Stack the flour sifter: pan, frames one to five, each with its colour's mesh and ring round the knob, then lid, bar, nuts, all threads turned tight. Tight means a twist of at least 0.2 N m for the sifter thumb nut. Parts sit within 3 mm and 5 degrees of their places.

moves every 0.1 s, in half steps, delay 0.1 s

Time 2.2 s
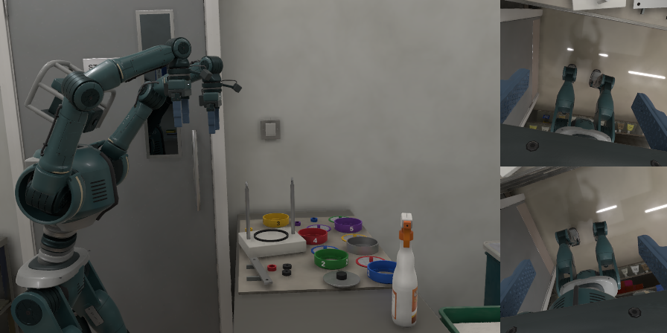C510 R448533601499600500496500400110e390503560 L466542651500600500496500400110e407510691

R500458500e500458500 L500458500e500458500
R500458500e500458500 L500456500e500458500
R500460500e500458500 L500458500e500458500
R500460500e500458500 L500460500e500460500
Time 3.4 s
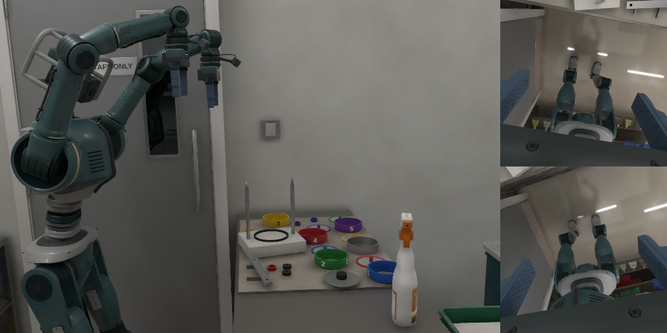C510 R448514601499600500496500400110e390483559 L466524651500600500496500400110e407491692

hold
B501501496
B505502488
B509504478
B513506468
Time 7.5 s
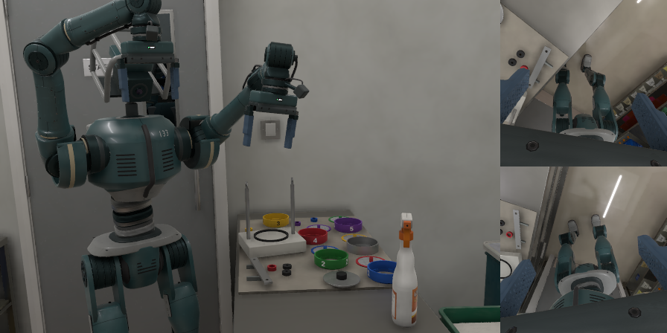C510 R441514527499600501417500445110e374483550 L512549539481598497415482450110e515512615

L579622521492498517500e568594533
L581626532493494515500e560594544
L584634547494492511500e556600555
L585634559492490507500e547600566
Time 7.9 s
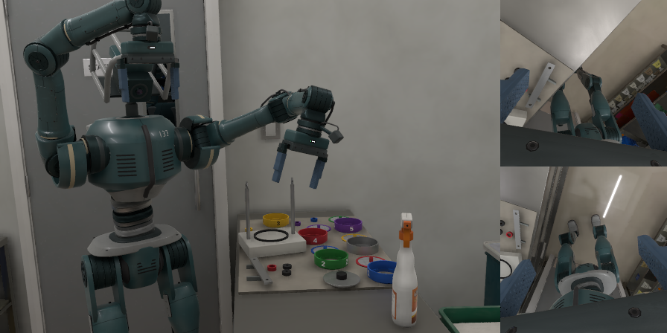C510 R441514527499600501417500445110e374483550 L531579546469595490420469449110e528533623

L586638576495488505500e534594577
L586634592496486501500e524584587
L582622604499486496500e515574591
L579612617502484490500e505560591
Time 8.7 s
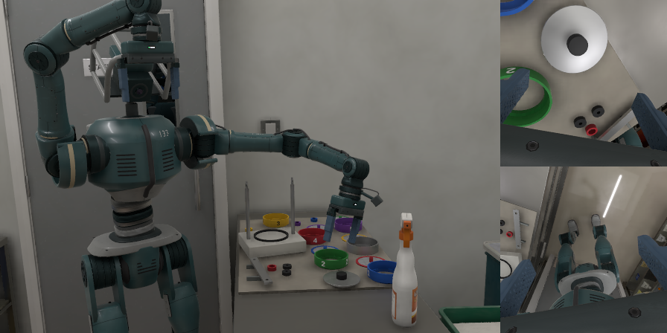C510 R441514527499600501417500445110e374483550 L565627594481597486429476434110e532560661

L550542628512492482500e483502568
L542528616512496484500e481496561
L537518604512498484500
L530508586511498486500
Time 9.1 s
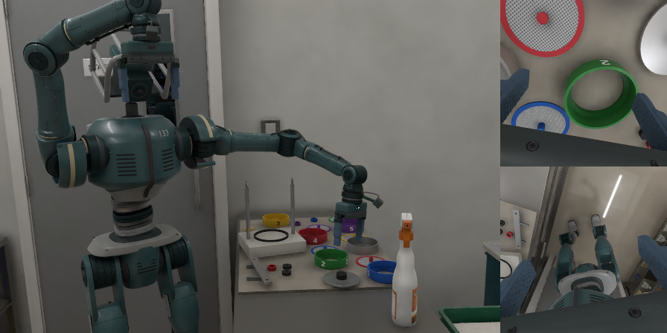C510 R441514527499600501417500445110e374483550 L575634619494600494429491430110e528559674

L524504571510498490500
L516502550508498493500
L510500529505500495500
L505500513
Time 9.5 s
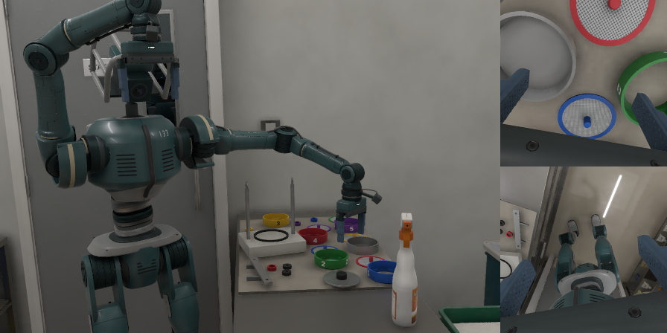C510 R441514527499600501417500445110e374483550 L579635631500600500430500429110e526557679

hold
hold
L500500498500500500460
L500500498500500500460
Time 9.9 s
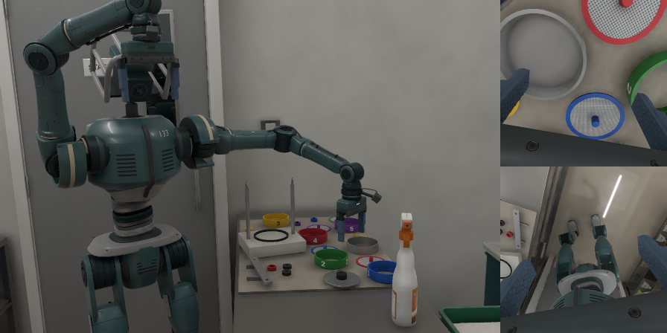C510 R441514527499600501417500445110e374483550 L579635631500600500430500429105e526557679

L500500500500500500460
L498500500500500500460
L498500500500500500460
L500500500500500500460
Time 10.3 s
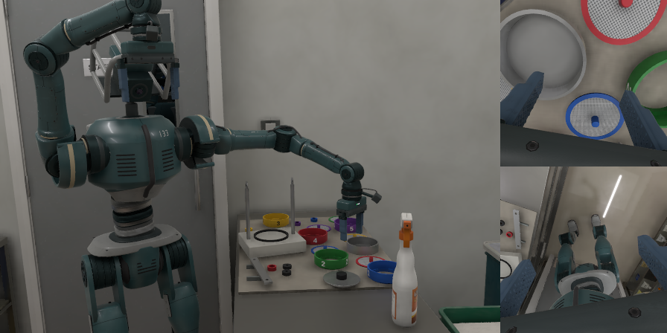C510 R441514527499600501417500445110e374483550 L579635631500600500430500429069e526557680

L502500500500500500460
L500500500500500500463
hold
hold
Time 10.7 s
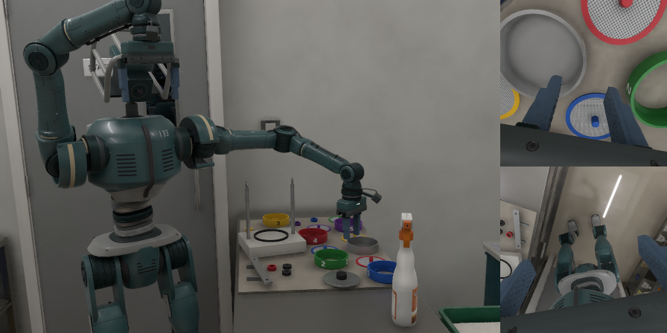C510 R441514527499600501417500445110e374483550 L579635631500600500430500429033e526557680

hold
hold
hold
hold
L509506496
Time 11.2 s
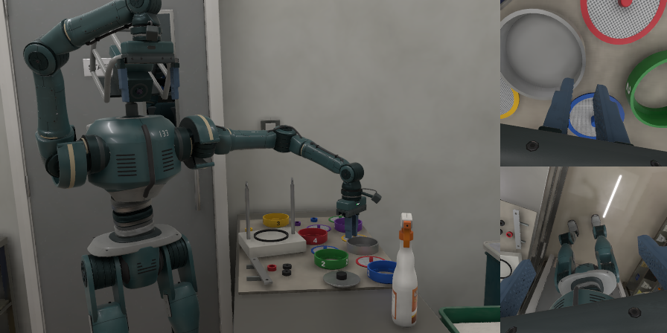C510 R441514527499600501417500445110e374483550 L579635631500600500430500429023e526557680

L516514493498498500500
L511528494
L504538499
L502540500
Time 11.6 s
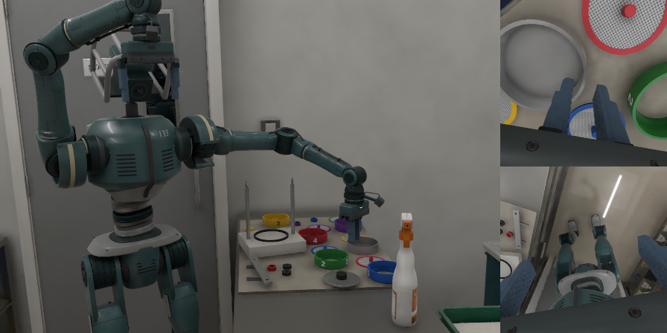C510 R441514527499600501417500445110e374483550 L581640630500600499430500428023e528559676

L500536500
L500526500
L500516498
L500506500
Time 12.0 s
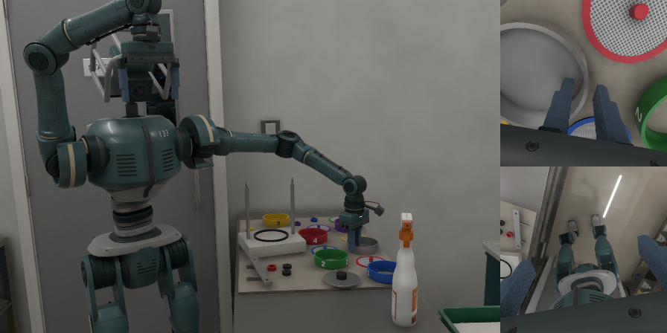C510 R441514527499600501417500445110e374483550 L581646630500600499430500428023e528561674

hold
hold
L500500500500500500477
hold
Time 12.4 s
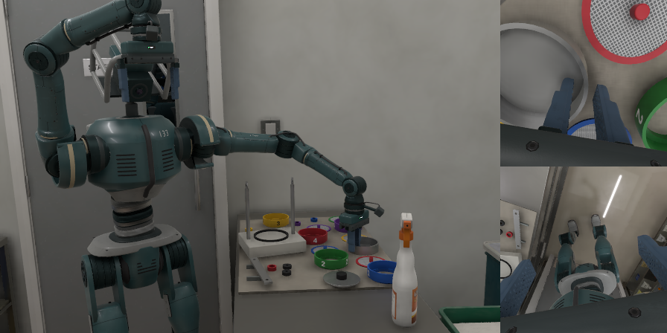C510 R441514527499600501417500445110e374483550 L581646630500600499430500428014e528561675

hold
hold
hold
hold
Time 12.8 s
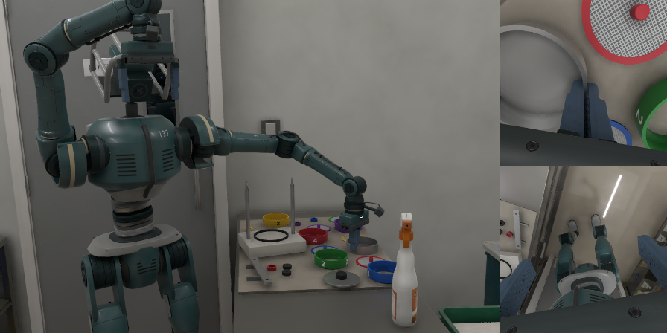C510 R441514527499600501417500445110e374483550 L581646630500600499430500428003e528561674

L496480499
L490460500500494500500
L468452497500482500500
L444454494502470500500
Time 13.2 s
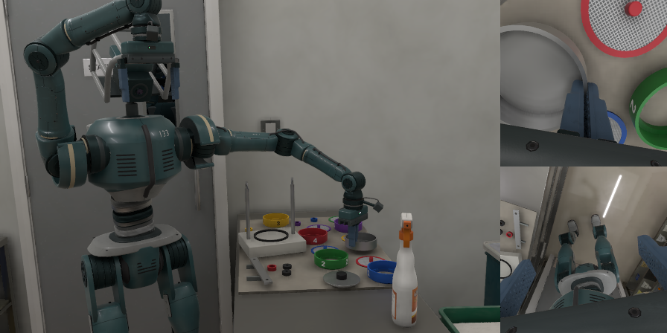C510 R441514527499600501417500445110e374483550 L576639629500600500437500422003e527558678

L432464491502466500500
L430474491500464500500
L431480489500464500500
L429480487500464500500
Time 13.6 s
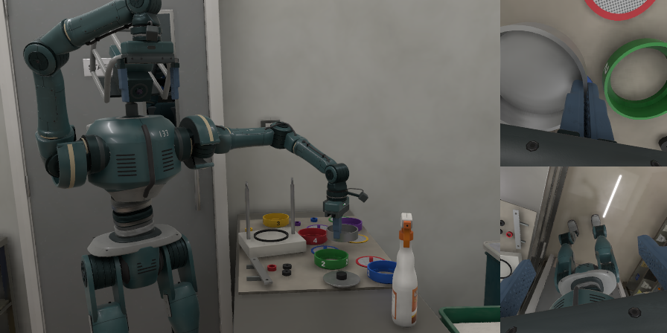C510 R441514527499600501417500445110e374483550 L561633627501600500460501408003e523553686

L426482484500462500500
L424484481500462502500
L421488479500464502500
L416492480500464500500
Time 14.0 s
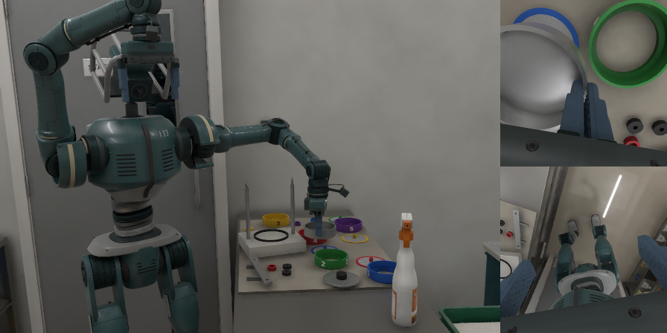C510 R441514527499600501417500445110e374483550 L544630623501600500486500401003e521551690

L411496487500464500500
L405498496500464500500
L407496521500468502500
L413496544500474502500
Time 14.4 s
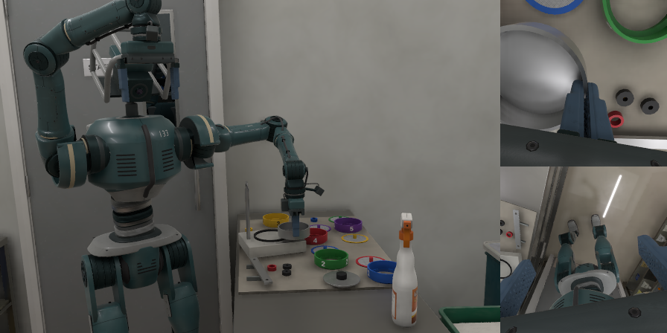C510 R441514527499600501417500445110e374483550 L527629623501600500508500400003e518548693

L432498561500482500500
L452502561500488500500
L472506543
L487510522502498502500
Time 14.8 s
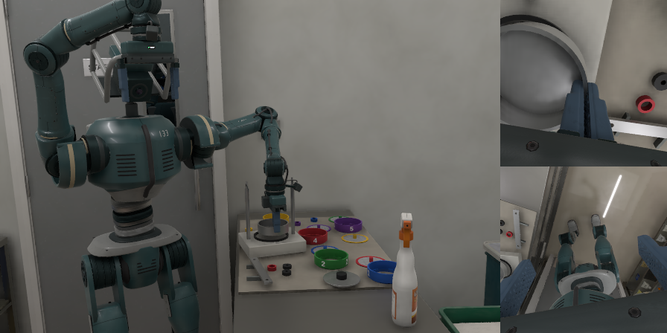C510 R441514528499600501417500445110e374483550 L515630635501600499518499402003e509539701

L498508508
L502504502
hold
hold
L500506500
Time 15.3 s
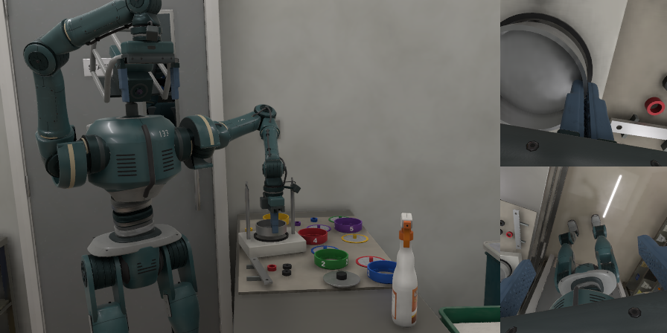C510 R441514527499600501417500445110e374483550 L515631636500600500518500402003e509539701

L498512502
L498514502
L500514500
L500512500
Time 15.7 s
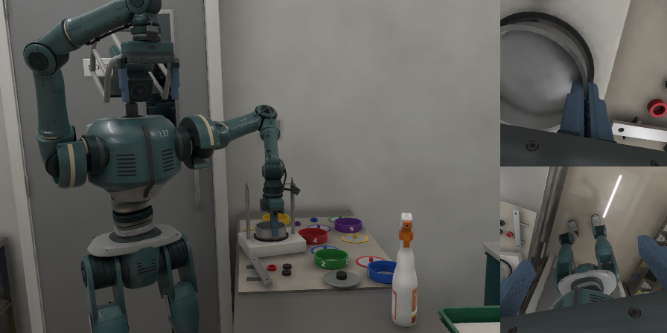C510 R441514527499600501417500445110e374483550 L515633636500600500518500402003e510540700

L500506500
L500504500
L500504500500500500515
hold
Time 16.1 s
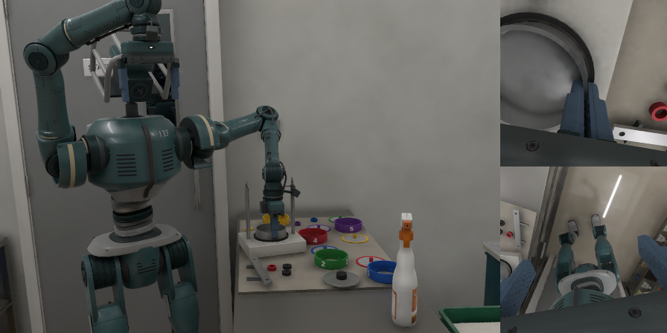C510 R441514527499600501417500445110e374483550 L515635636500600500518500402004e511540700

hold
hold
hold
hold
L498478500
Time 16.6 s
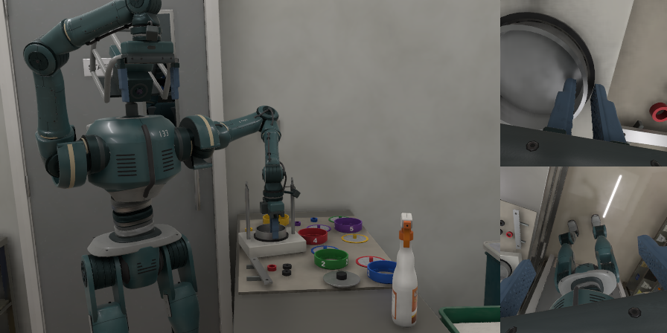C510 R441514527499600501417500445110e374483550 L515635636500600500518500402018e511540700

L501456496500504500500
L521454478500516500500
L543466454500526500500
L558486441500532500500
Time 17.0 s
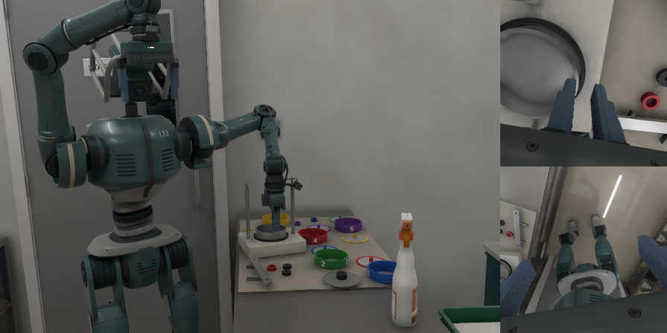C510 R441514527499600500417500445110e374483550 L520626630501600500505500400018e511541699

L560500439500536500500
L562506442500536500500
L564508442500536500500
L566510443500536500500
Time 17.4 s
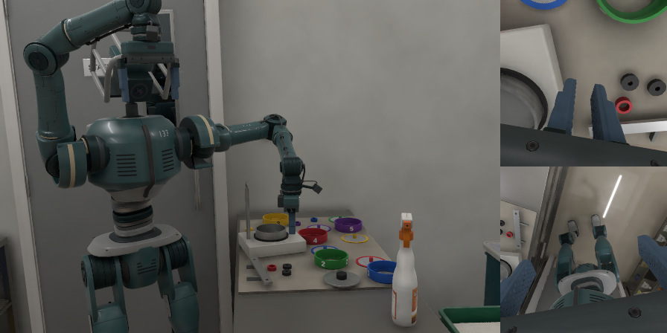C510 R441514527499600500417500445110e374483550 L534627617500600500478500402018e521550689

L565510445500534500500
L567510445498534498500
L568512443498536498500
L565512445500536498500e526528438
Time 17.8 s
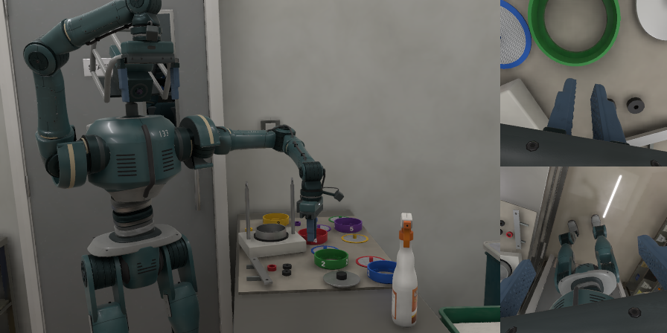C510 R441514527499600500417500445110e374483550 L549630605500600500453500412018e527559677

L565512445500534500500e522526435
L565510445500534500500
L565512445500536500500
L565510445498536498500
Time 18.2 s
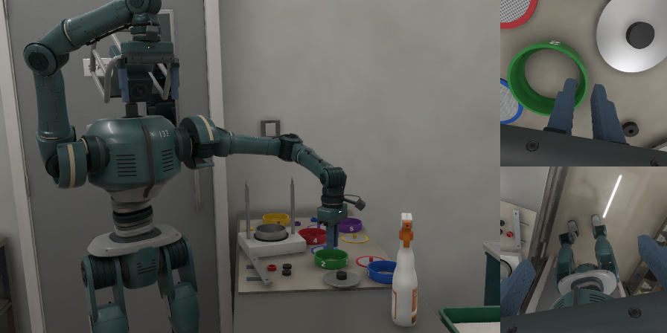C510 R441514527499600500417500445110e374483550 L563632593499600500432500427018e532565662

L566510443498536498500
L566510443500536498500
L565510445500534498500
L560514450498532498500
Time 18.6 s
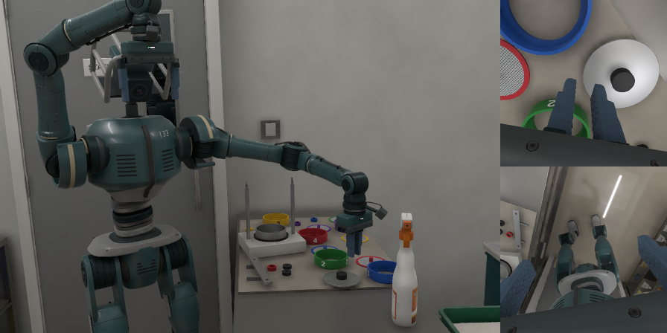C510 R441514527499600500417500445110e374483550 L576634581500600500415500447018e532569643

L552516458498528498505
L533516472500518498500
L517516487500508498500
hold
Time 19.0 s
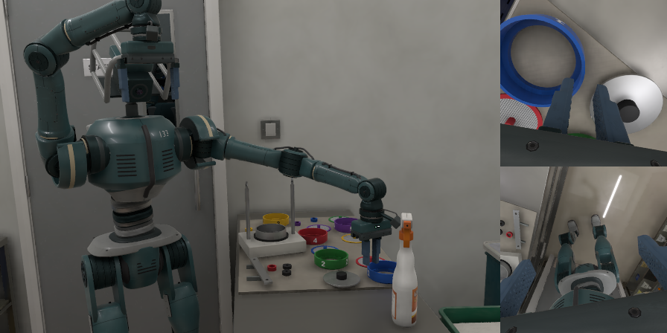C510 R441514527499600500417500445110e374483550 L582638576500600500410500457023e530571629

L502504500
hold
hold
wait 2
L502514500
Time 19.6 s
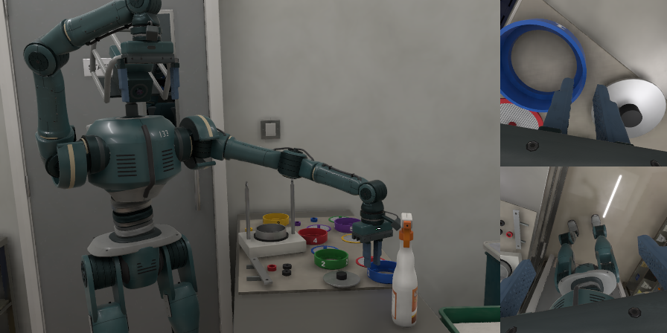C510 R441514527499600501417500445110e374483550 L582638576500600500410500457023e530571629

L502528500
L500536498
L500534500
L500524500
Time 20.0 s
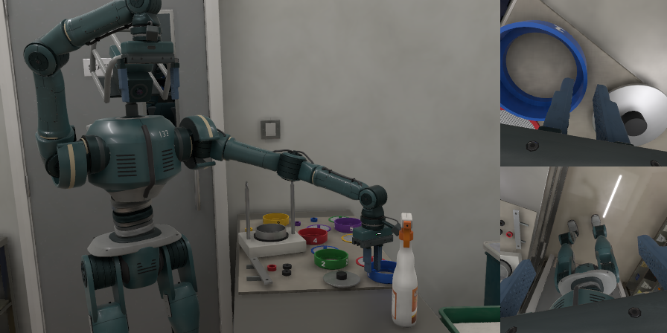C510 R441514527499600501417500445110e374483550 L583645576500600500410500457023e529574626

L500514500
hold
hold
L500500500500500500477
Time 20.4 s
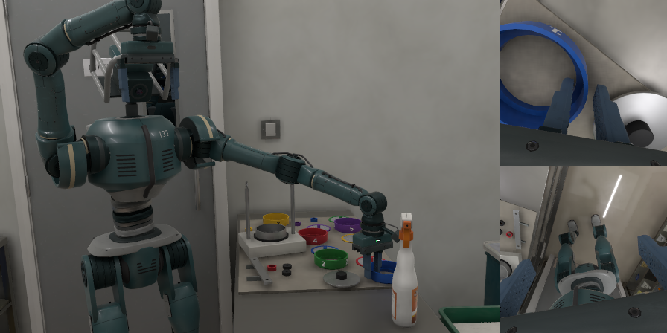C510 R441514527499600501417500445110e374483550 L583646576500600500410500457023e528575625

hold
hold
hold
hold
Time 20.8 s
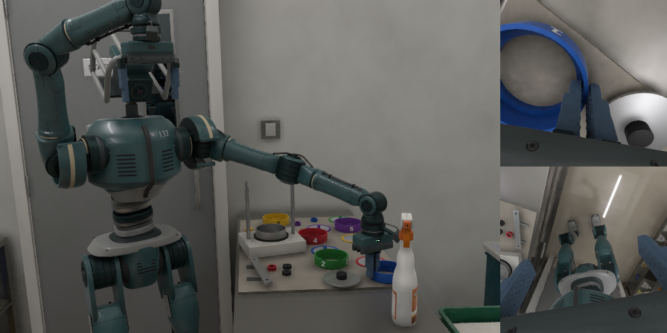C510 R441514527499600501417500445110e374483550 L583646576500600500410500457004e528575625

hold
hold
hold
L498482502
L495460503500496500500
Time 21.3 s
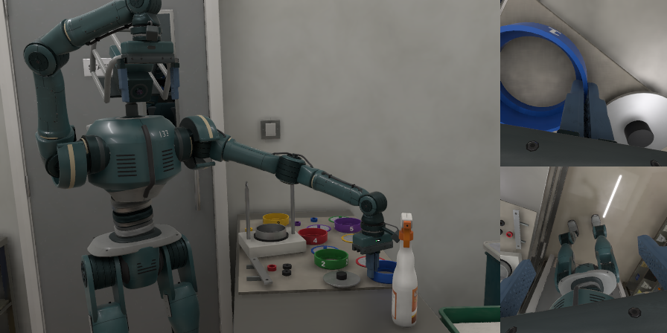C510 R441514527499600501417500445110e374483550 L582644576501600500410500456003e529574626

L480442516500484500500e519474563
L459434528500472500500e521468591
L442440543500462500500e516472604
L432452551500454502500e506476604
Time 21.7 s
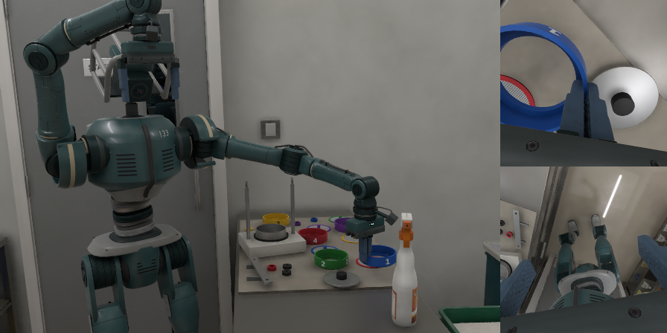C510 R441514527499600501417500445110e374483550 L573631582502600500422501437003e533569643

L424464557500452502500e502476597
L421472561500454502500
L420482565502456502500
L421486563502458502500
